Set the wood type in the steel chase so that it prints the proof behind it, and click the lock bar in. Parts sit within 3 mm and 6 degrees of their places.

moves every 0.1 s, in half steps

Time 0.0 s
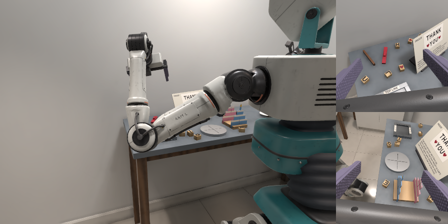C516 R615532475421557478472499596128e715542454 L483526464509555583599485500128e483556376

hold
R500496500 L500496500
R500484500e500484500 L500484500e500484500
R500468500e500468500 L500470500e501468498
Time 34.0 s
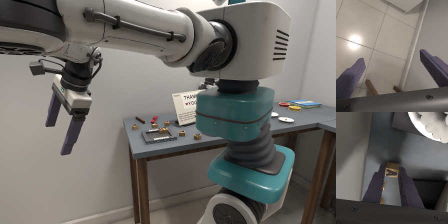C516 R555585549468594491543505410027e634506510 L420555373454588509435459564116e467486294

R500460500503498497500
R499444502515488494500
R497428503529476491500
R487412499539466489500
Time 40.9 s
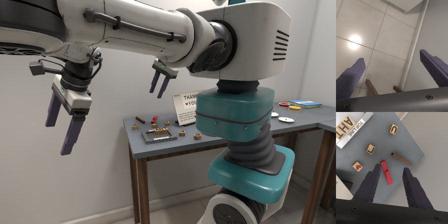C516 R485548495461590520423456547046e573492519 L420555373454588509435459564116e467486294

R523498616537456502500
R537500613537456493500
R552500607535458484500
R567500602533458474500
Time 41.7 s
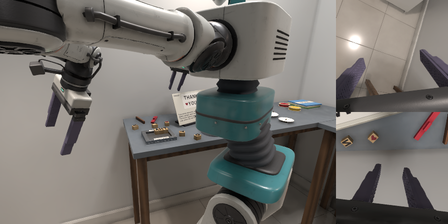C516 R514548536474591531406482472046e605489521 L420555373454588509435459564116e467486294

R601524556501458461500
R596542550493456463500
R581566541486456466500
R565586530481458472500
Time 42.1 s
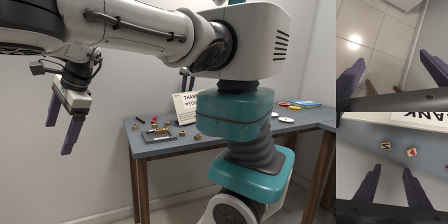C516 R534560547490598518418502443046e614490520 L420555373454588509435459564116e467487294

R541588517479464480500
R522578505481472488500
R510560500486480493500
R504540499490486494500
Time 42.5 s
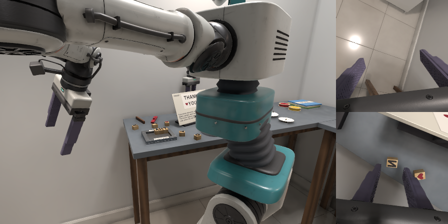C516 R538575548497600503431500428046e611495521 L420555373454588509435459564116e467487294

R500520498
hold
hold
hold
hold
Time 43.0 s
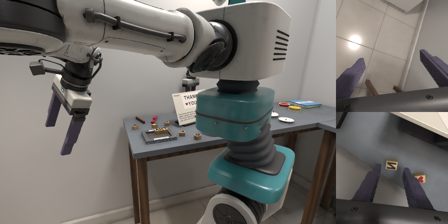C516 R538577548498600502432500426046e609496521 L420555373454588509435459564116e467487294

hold
R500516502500498502500
R500532502500496502500
R502540501
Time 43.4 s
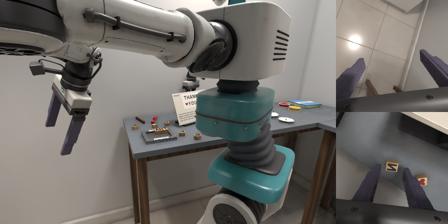C516 R538582548497600502433500425046e609497521 L420555373454588509435459564116e467487294

R500538500
R500534500
R500530500
R500520502
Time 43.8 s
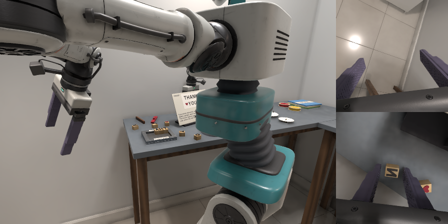C516 R538589548497600502434500425046e608499521 L420555373454588509435459564116e467487294

R500510500
R500502500
hold
R500500500500500500476
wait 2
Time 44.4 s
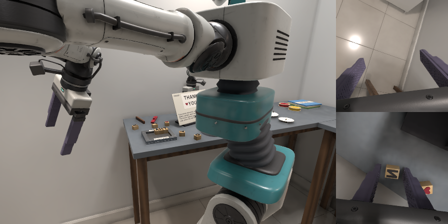C516 R539589548497600502434500425046e608500521 L420555373454588509435459564116e467487294

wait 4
R500500500500500500493
hold
hold
R500490500500500500504
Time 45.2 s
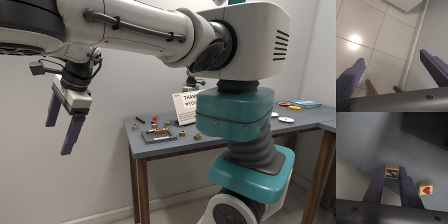C516 R538589548497600502434500425027e608500521 L420555373454588509435459564116e467487294

R500478500e500484502
R500466500
R500458500502502500500
R498442500507510504500
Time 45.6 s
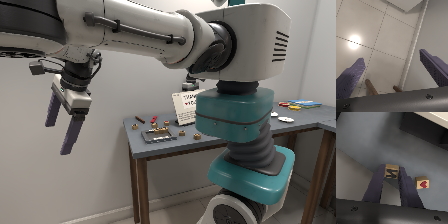C516 R538583548497600503433500426027e609496521 L420555373454588509435459564116e467487294

R492426502514520509500
R483410498520530514500
R471402490521536518500
R454406480518538525500
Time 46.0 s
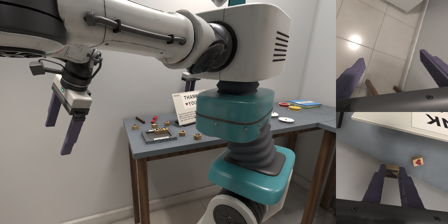C516 R535563547489598518419502441027e616492519 L420555373454588509435459564116e467487294

R438418471515538527500
R421438461509538531500
R411456453503540532500
R405476446496540536500
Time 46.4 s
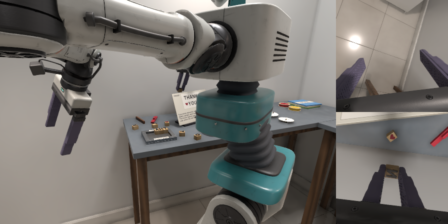C516 R518549539475592532407486468027e610489521 L420555373454588509435459564116e467487294

R404490440490538537500e447498508
R406496433486538536500e438500506
R413500428481538533500e437506504
R422502420476538528500
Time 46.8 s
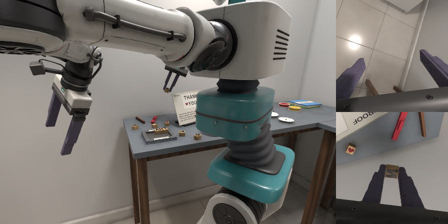C516 R498548525461586532409460498027e597490522 L420556373454588509435459564116e467486294

R432500411471538525500
R442500403466538520500
R454502398464538513500
R465502393463540507500
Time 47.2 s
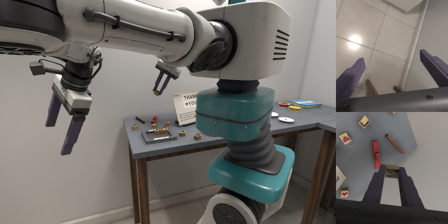C516 R485548504457587523420451535027e581492521 L420555373454588509435459564116e467486294

R477502390463540500500e424502483
R484508389466540494500e423502477
R489516390466540487500e419506470
R492536395469540483500e417514462
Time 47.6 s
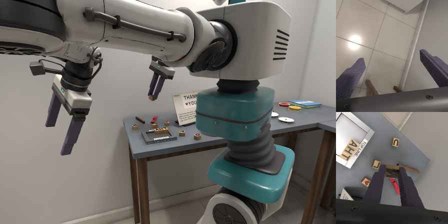C516 R481550479466593512435468568027e564493515 L420556373454588509435459564116e467486294

R495552407474538477500
R499574424480538474500
R501588442485538471500
R504586464492532473500
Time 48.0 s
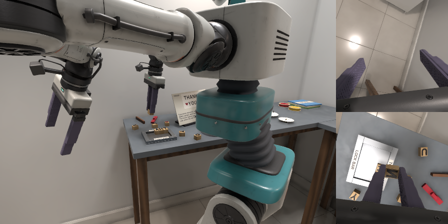C516 R480565462488599503454492589027e548501505 L420555373454588509435459564116e467487294

R506574482497526476500
R504556493496518484500
R503538497498512490500
R502518500501506494500
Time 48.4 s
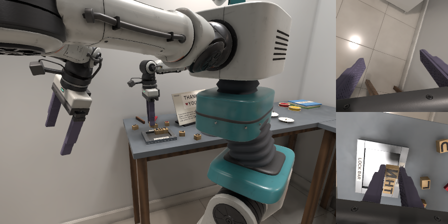C516 R481578459502600501468500595027e542507499 L420555373454588509435459564116e467487294

hold
hold
hold
R499512502499500502500
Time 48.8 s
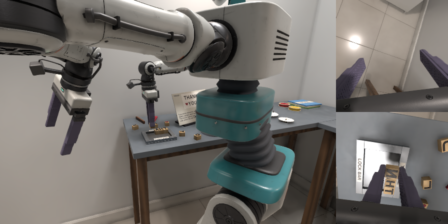C516 R481579459504600502468500595027e542507499 L420555373454588509435459564116e467487294

R496526501
R498534500
R500532498
R500524500
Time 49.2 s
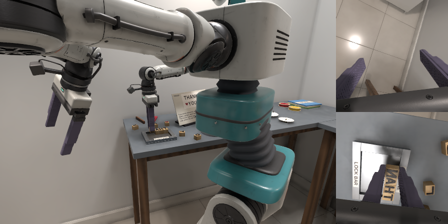C516 R481585459503600501468500595027e542510498 L420555373454588509435459564116e467486294

R500518500
R503510503
R503506505
hold
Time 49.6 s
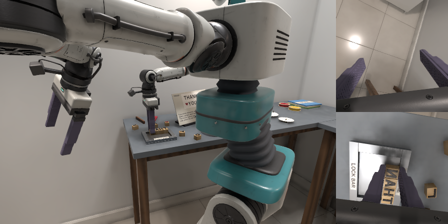C516 R481588460503600501468500595027e543512498 L420555373454588509435459564116e467486294

R502500501500500500510
R500500502500500500507
hold
hold
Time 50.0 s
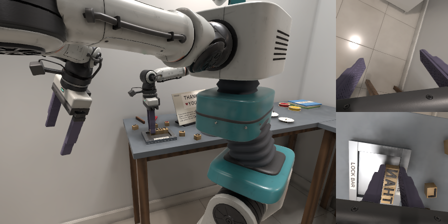C516 R481588460503600501469500595036e543512499 L420555373454588509435459564116e467486294

hold
hold
hold
hold
R500492500
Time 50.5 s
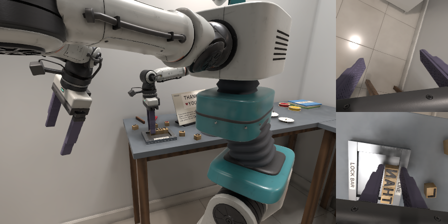C516 R481588460503600501468500595034e543512499 L420555373454588509435459564116e467487294

R500484500
R500474500
R500466500500504502512
R499456502502518516500
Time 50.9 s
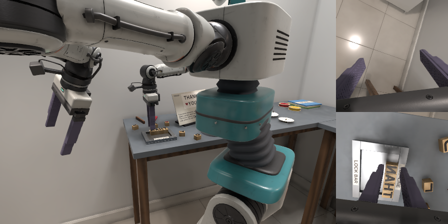C516 R481581460501600501471499596034e543509500 L420555373454588509435459564116e467487294

R500450508503532530500
R506442519501548539500
R516438525497560542500
R526442533493566539500
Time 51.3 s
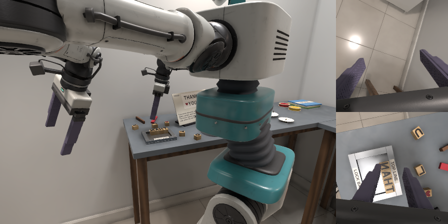C516 R484568464472596507511496599046e555506510 L420555373454588509435459564116e467486294

R536448539487568532500
R543454541483570523500
R547456542479572517500
R547458544478572513500
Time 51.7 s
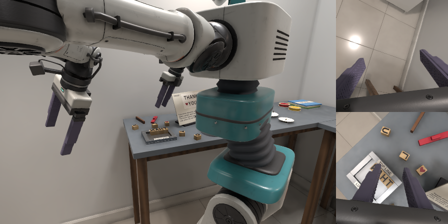C516 R493558474461591512560515579046e571506517 L420555373454588509435459564116e467486294

R550458546478572509500
R552458545478572509500
R552456545480568511500
R546460541482558512500
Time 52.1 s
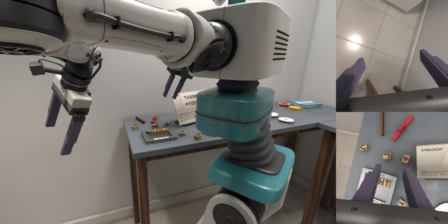C516 R504548484461590518588531535046e584505520 L420555373454588509435459564116e467486294

R539466534484548512500
R526476525490534511500
R516486515494522508500e525490502
R506494507
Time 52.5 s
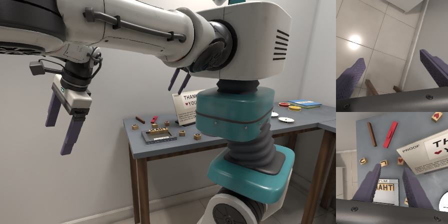C516 R510543489458588521591540512046e593503521 L420555373454588509435459564116e467486294

R501498504
R500500500500500500500
R500500500
B500500499
B500500492
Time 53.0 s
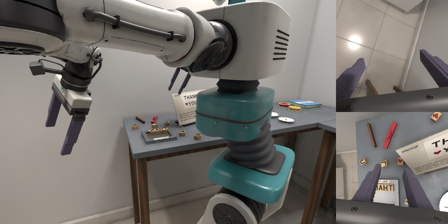C516 R510543489458588521591540511046e593503521 L420555373454588509435459564116e467486294

B500500478
B500500461
R502500501 L501500502 B500500448
L501500504 B500500439
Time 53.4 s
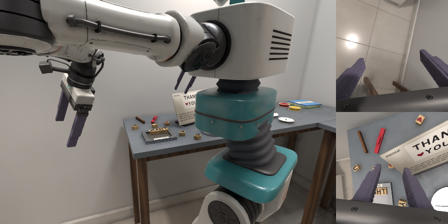C516 R521543494461589525592540502046e607503518 L419556389455588514442459571116e457486305

B501500433
B501500432
R501500502 B500500436
B500500443
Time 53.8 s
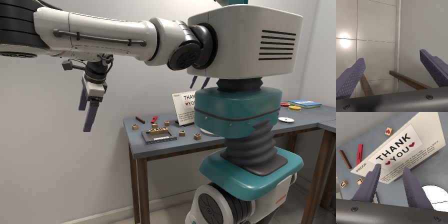C516 R543543502467589533590540483046e633503507 L421556419459588523458460581116e442487329

B500500454
R497500499 B500500467
L499500498 B500500483
R497500500 L498500497
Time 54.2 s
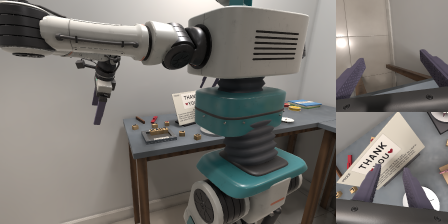C516 R555543503470588536588540473046e644503499 L425555434462588527467459585116e436487343

hold
hold
hold
R504502502
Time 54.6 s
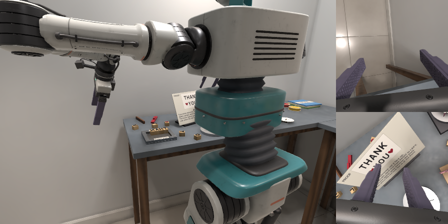C516 R554543503470589536588540474046e644503499 L425555433462588527466459585116e436486342

R516512508499500496500
R536524518500502493500
R559536528502502489500
R576548538502502486500
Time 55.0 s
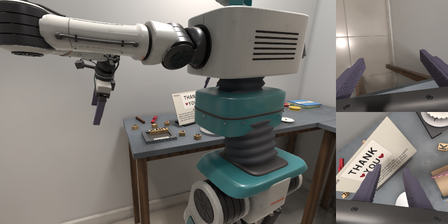C516 R562548507475590536589535473046e650504496 L425556434462588527466459585116e436486342

R585554543504504485500
R589556545504504482500
R590560543500504477500
R585564539495504474500
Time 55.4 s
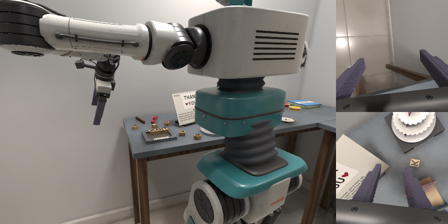C516 R581561517489592538593523471046e663505487 L425555433462588527466459585116e436486342

R564568529492504473500
R543564517491506474500e482512513
R522552506493504480500
R510534500495502486500
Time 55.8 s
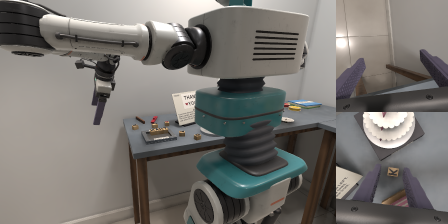C516 R592574521507594532594504467046e661507488 L425556434462588527466459585116e436486342

R503518498497502492500
hold
R500500500
R500500500500500500500
R500502500
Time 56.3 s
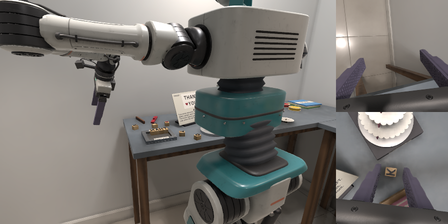C516 R592577521511595531594500466046e659508489 L425555434462588527466459585116e436486342

R498514501
R500526503
R500536500
R502538499
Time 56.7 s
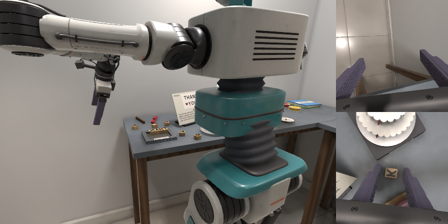C516 R592582521511595530594500466046e659510489 L425555434462588527466459585116e436486342

R500534500
R500528500
R500518500
R500510500
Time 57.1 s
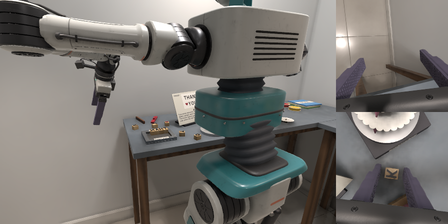C516 R592588521511595531594500466046e658513489 L425556434462588527466459585116e436486342

hold
hold
R500500500500500500476
hold
hold
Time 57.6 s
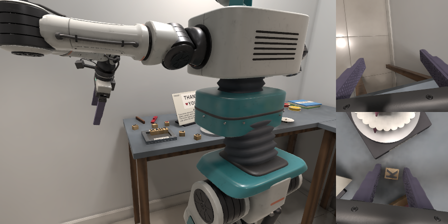C516 R592589521511595531594500466040e658513489 L425555434462588527466459585116e436486342

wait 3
R500500500500500500493
hold
hold
R500490500500500500504
R500478500
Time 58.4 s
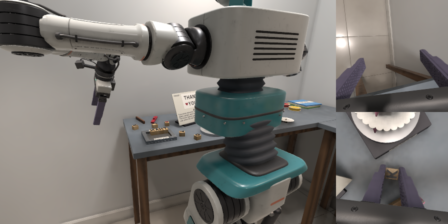C516 R592588521511595531594500466027e658513489 L425556434462588527466459585116e436486342

R500468500
R499458498500498500500
R493442498501488502500
R482426493501476504500
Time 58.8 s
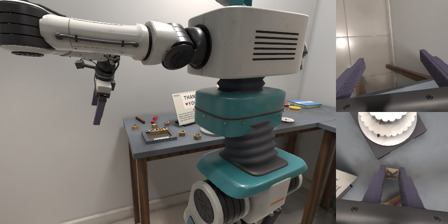C516 R591578521509594532595501470027e660509489 L425556434462588527466459585116e436486342

R458418481500464507500
R434418469503456508500
R411436459506452508500e471484524
R399460453507452510500
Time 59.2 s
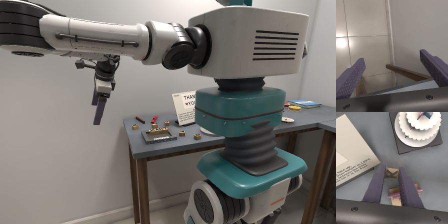C516 R578561515493594535600507501027e658505491 L425555433462588527466459585116e436486342

R393478448507450510500
R391490445508448507500
R391496445509448506500
R391498445511448504500e424510529
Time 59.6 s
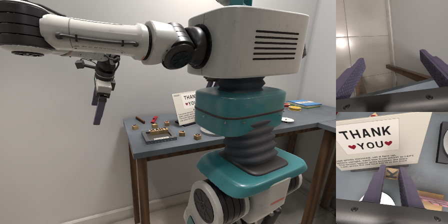C516 R554558503475591534591510540027e643508499 L425556433462588527466459585116e436486342

R391498442510446503500
R392498444510446500500
R392500444510448497500
R394500442510448497500
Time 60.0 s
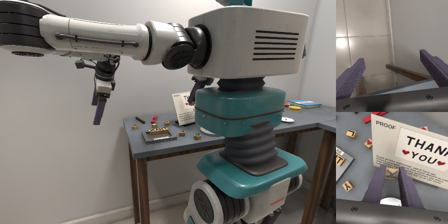C516 R530558490463588528568505573027e622509503 L425555434461588527466459585116e436487342

R395500441508448494500e401488505
R397500440507448492500
R395500441506448491500
R397502440504450489500
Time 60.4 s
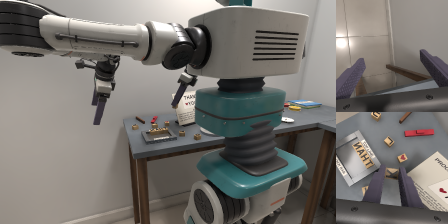C516 R507558477459590518533497594027e599506503 L425555433461588527466459585116e436487342

R399508439503450490500
R400516440500450490500
R405532444497452490500
R416548448496456491500
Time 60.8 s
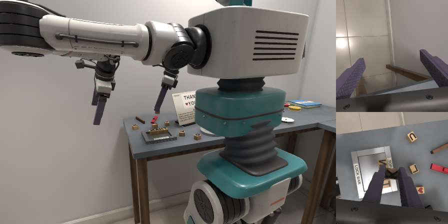C516 R485562464464593503496495600027e576505494 L425555433461588527466459585116e436487342

R438562461495462494500
R462566476495468496500
R483556488493478498500
R496540495496486498500
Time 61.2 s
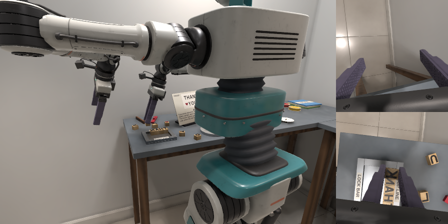C516 R475575457469595491471499596027e567511487 L425556434462588527466459585116e436487342

R500522500
R500508500
hold
hold
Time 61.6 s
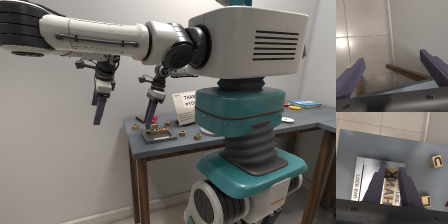C516 R475578457469595490468500595027e567512486 L425556434462588527466459585116e436487342

R500512500
R500524500498502501500
R499524498
R500520500
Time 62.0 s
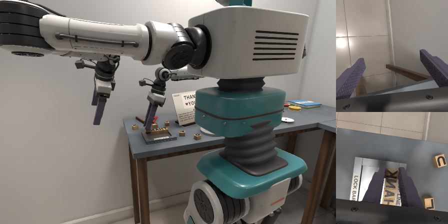C516 R475582457469594490469500595027e568514486 L425555434462588527466459585116e436486342

R503514500
R504506502
R504502502
R504500502
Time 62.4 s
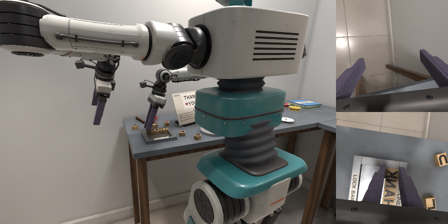C516 R476584457469594490469500595027e568515486 L425555434462588527466459585116e436486342

R503502500
R501506502
R501512502
R500514503
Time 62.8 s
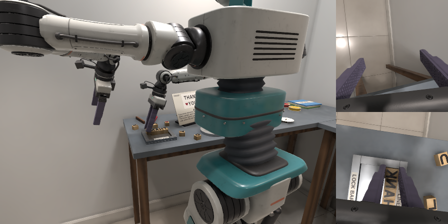C516 R476585457469594490469500595027e569516486 L425556433462588527466459585116e436486342

R500512503
R500510503
hold
hold
